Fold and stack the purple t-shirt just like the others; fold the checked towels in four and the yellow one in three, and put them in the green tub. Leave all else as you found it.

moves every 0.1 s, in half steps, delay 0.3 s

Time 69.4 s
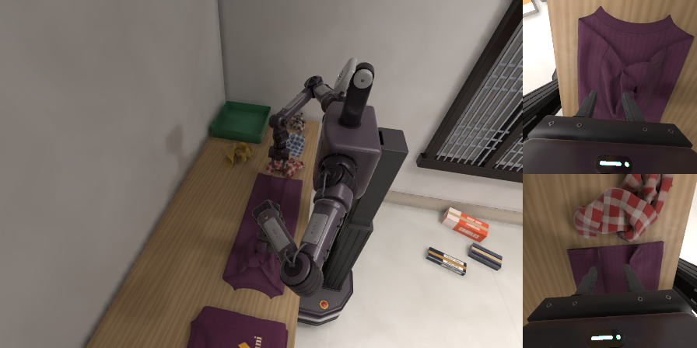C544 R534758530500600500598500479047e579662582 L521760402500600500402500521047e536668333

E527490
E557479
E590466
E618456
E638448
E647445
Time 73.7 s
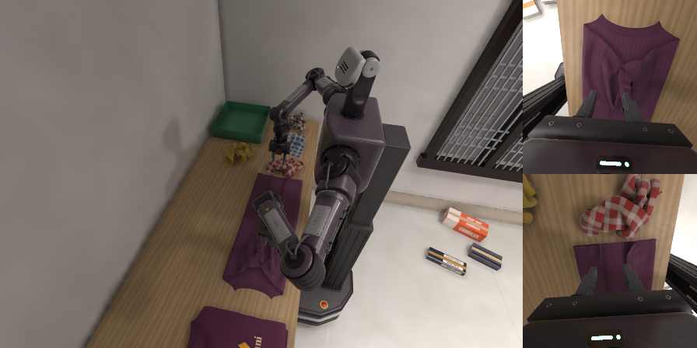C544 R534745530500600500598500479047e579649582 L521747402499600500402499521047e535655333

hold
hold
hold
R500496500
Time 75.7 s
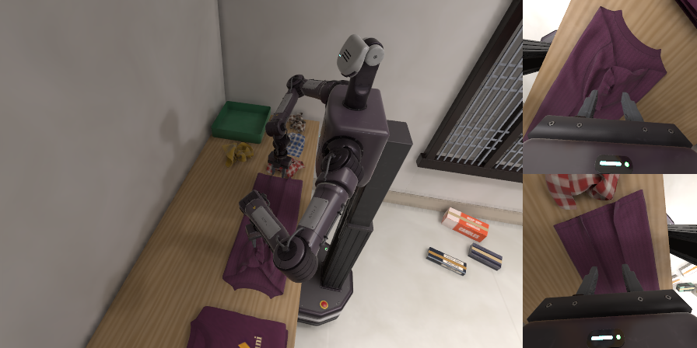C544 R532749501500600500588500453044e549656567 L508749403500600500408500460044e530656338

R499512444500516500500e453508447 L478510503500464500500
R499512444500516500500e461514450 L478512503500466500500
R501514444498516500500e463508446 L476512505500466502500
R499514444498516502500e461498444 L476512505500466502500
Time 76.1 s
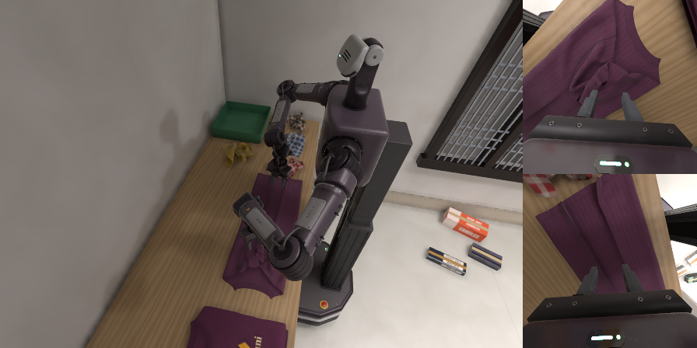C544 R531752488500600501582500443044e538659555 L502752404500600500423500436044e528658340

R497512446500516502497 L478512505500466500500
R499512446500516500500 L478512503500466500500
R501512444500514500500 L476512503500466500500
R501512444500514500500e481514441 L476512505500464500500
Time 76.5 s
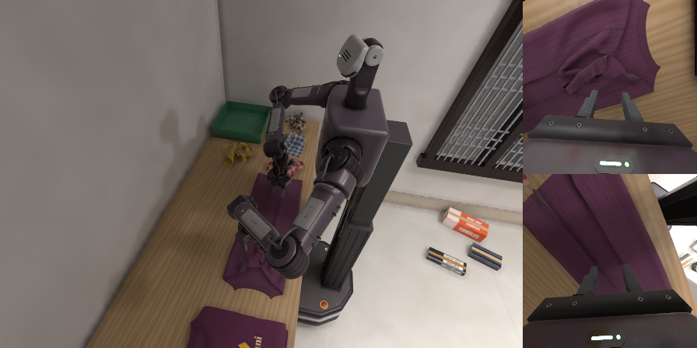C544 R531755475499600500574501433044e530660543 L496755405500600500442500418044e526661343

R499512444498516500500e477498439 L478512505500464500497
R497514444498516500500e481500441 L478512503500466500500
R499514446500516502500 L476510503500466502500
R501512446500516502500 L476510505500466502500
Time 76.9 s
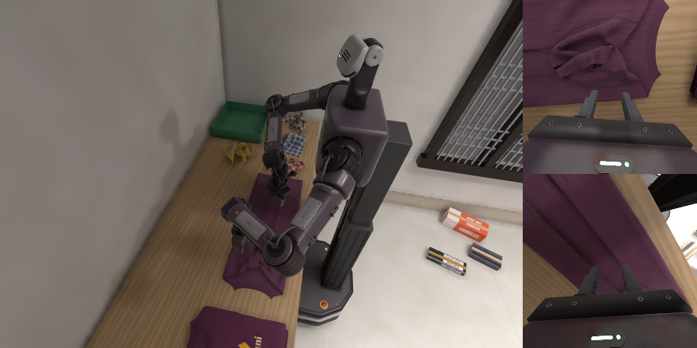C544 R530758462500600500566500425041e526663530 L490759405500600500467500406044e525663346

R499512444500516500500 L476510505500466500500
R499512444500514500500 L478512505500466500500
R499512444498514500500 L478512505498466500500e485506519
R499512446498516500500 L476512505498464500500
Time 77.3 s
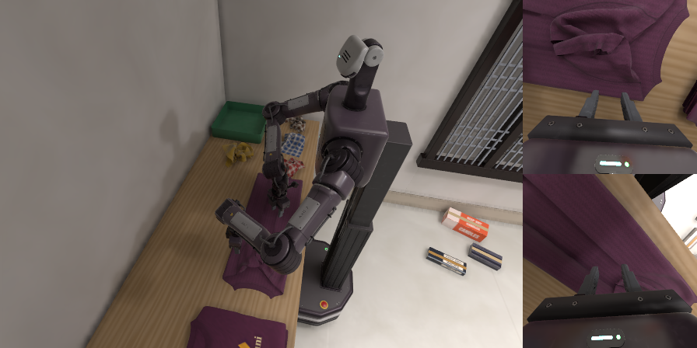C544 R529761450500600500556501417041e525667517 L484762405500600500493500400041e523666349

R499512448500516502500 L476510505500466502500
R499512452500514502500 L480510503500470502500
R500510458500512500500 L484508501500474500500
R502506470500508500500 L488504503500482500500
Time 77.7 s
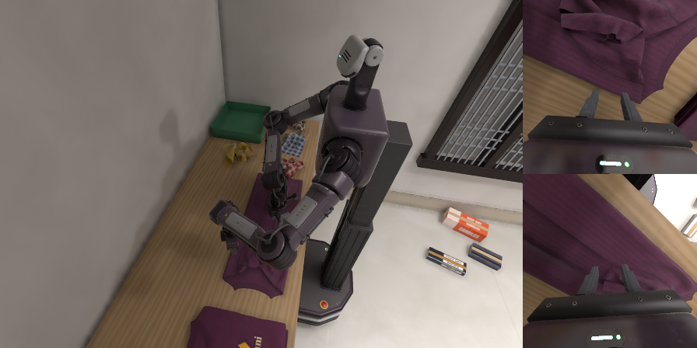C544 R529764437500600500545500411041e527671505 L479765406500600500520500402041e520668352

R501502484498504502500 L494502504500490500500
R500500496498502502500
R502498500 L502498502
R504498500500500500500 L502498500500500502500
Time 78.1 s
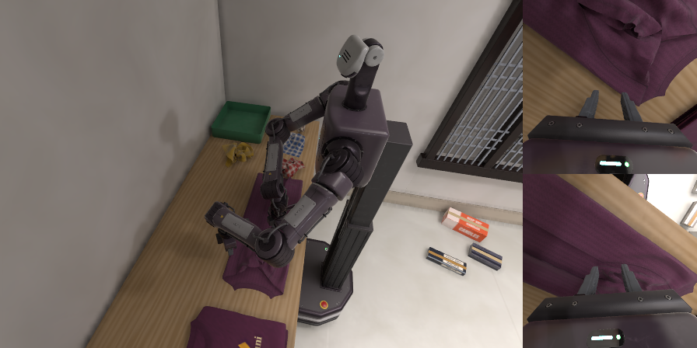C544 R528766429500600501538501408041e528673498 L475767406500600500536500407041e519670355

L502498500
hold
hold
hold
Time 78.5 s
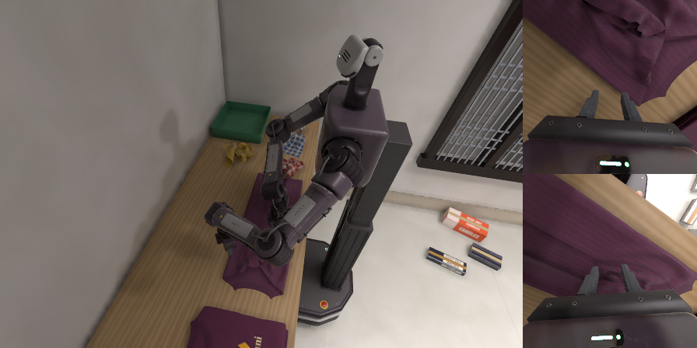C544 R528766428499600500538500407041e529673498 L475767407500600500537500407041e520670354

R502498504
R502498506 L504496502
hold
L502498502
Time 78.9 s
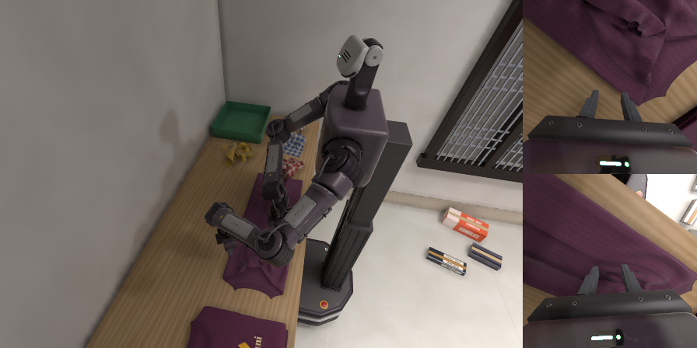C544 R528766428499600500538500407041e529673498 L475767407500600500537500407041e520670354

hold
hold
B499502498
B496507493
B491515485
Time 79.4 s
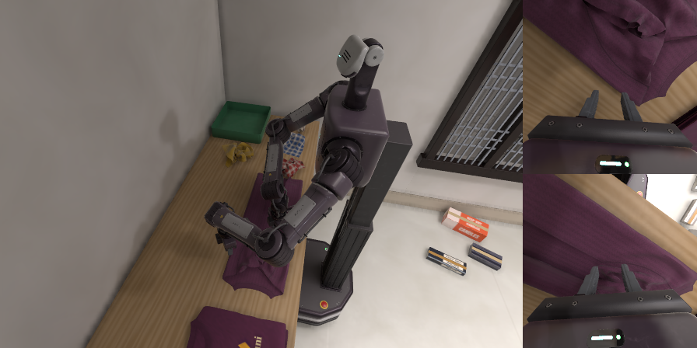C544 R528766429499600500538500407041e528673498 L475767407500600500537500407041e520670355

B487523477
B483530470
B479537464
B476543458
